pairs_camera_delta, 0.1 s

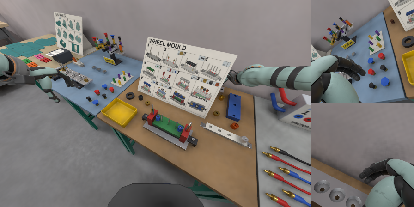R 373 -123 631, -43 38 82, 49 -66 56, 68, tips 12 -1 104, 20 80 105, 5 79 105. L -324 -43 366, 1 64 77, -1 77 -64, 65, tips 12 0 104, 20 -77 105, 5 -78 105. Base. Head 1 39. Camera 1304, 0 -64 -76

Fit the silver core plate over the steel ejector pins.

R: position x=-24 y=-9 z=+10 rotation rx=+0.3 ry=+0.1 rz=+0.2 thumb thumb_x=+0 thumb_y=+0 thumb_z=+0 index index_x=+0 index_y=+0 index_z=+0 middle middle_x=+0 middle_y=+1 middle_z=+0 | L: position x=-1 y=+0 z=+1 rotation rx=+0.0 ry=-0.1 rz=+0.1 grip=-1 thumb thumb_x=+0 thumb_y=+0 thumb_z=+0 index index_x=+0 index_y=-1 index_z=+0 middle middle_x=+0 middle_y=+0 middle_z=+0 | base forward=+0 left=+0 turn_left=+0.0 | head pan=+0.1 tilt=+0.0
